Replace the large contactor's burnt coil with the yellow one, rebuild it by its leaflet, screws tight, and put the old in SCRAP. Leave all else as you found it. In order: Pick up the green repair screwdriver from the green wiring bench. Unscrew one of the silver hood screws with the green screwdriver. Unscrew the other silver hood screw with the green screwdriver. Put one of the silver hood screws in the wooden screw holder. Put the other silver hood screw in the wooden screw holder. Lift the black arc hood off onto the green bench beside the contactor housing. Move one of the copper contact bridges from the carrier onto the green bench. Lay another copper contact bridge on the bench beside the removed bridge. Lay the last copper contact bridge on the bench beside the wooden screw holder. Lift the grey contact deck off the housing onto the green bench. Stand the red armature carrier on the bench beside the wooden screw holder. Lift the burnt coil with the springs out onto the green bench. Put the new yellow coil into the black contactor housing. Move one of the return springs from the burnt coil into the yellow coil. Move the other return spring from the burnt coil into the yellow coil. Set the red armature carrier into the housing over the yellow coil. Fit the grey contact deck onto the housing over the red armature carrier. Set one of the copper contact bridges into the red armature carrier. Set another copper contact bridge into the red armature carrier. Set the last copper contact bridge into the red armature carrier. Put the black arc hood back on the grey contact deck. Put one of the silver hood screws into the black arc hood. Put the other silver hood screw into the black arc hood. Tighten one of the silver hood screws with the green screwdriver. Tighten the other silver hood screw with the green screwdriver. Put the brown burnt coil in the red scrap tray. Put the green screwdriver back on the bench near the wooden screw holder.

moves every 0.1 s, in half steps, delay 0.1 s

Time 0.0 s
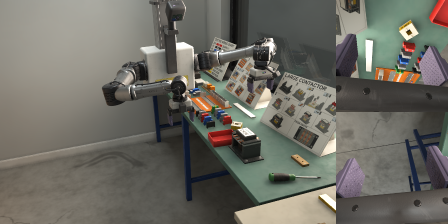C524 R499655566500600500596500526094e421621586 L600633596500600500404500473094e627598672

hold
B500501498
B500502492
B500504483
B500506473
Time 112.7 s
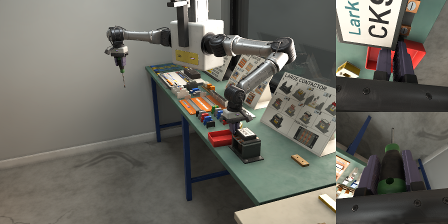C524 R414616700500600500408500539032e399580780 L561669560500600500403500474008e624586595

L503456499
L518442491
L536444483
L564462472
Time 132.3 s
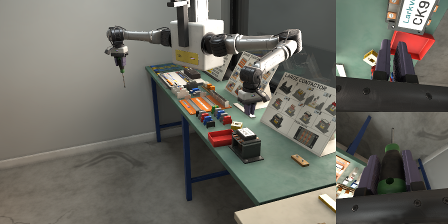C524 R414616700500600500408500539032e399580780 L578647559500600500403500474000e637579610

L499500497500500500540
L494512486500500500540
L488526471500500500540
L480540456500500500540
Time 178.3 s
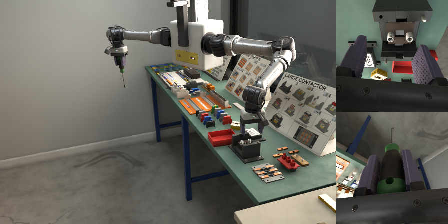C524 R414616700500600500408500539032e399580780 L574665545500600504401500483068e626585597

L485520512491480500500
L493514505
hold
L500500500
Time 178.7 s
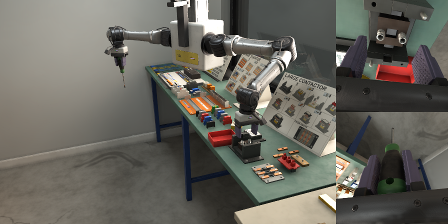C524 R414616700500600500408500539032e399580780 L572668547500600500403500474068e626585597

hold
L500504500
L500522500
L500542500501498498500
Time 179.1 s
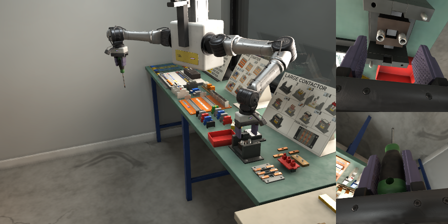C524 R414616700500600500408500539032e399580780 L572669547500600500403500475068e625585596

L500552500
L500554500500500500500
L500548500
L500538500
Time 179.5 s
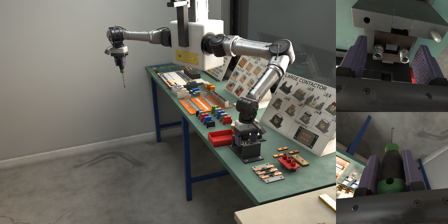C524 R414616700500600500408500539032e399580780 L572681547500600500403500474068e621588593

L500522500
hold
hold
L500498500500500500460
L498498499500500500460
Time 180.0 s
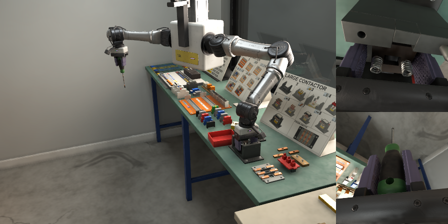C524 R414616700500600500408500539032e399580780 L572683547500600500403500474068e620589592

L498500499500500500460
hold
L500500500500500500460
L500500500500500500460
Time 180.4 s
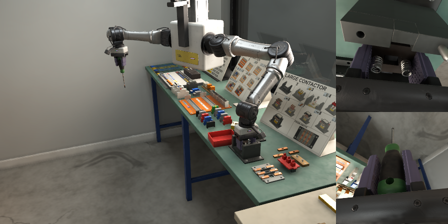C524 R414616700500600500408500539032e399580780 L572683547500600500403500474052e620589592

L500500500500500500490
L500500500500500500490
L500500500500500500490
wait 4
L500478500
L500456500
L500442500
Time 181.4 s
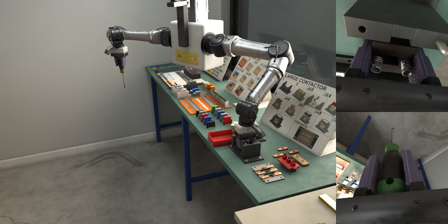C524 R414616700500600500408500539032e399580780 L572679547500600500403500474052e622588593

L500440500
L500436500
L505440503
L533460515
